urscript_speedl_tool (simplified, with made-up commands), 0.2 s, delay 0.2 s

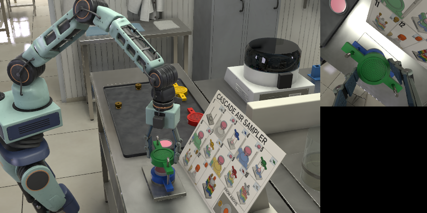R -2 794 1162, -1 100 1, 94 2 -34, 80. Base. Camera 910, -1 47 88, 100 1 0

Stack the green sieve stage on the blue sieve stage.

speedl(in_tool([0.000, 0.001, 0.024, 0.00, 0.00, 0.00]), a=5)
rq_move(129)
set_base([0.000, 0.000, 0.00])
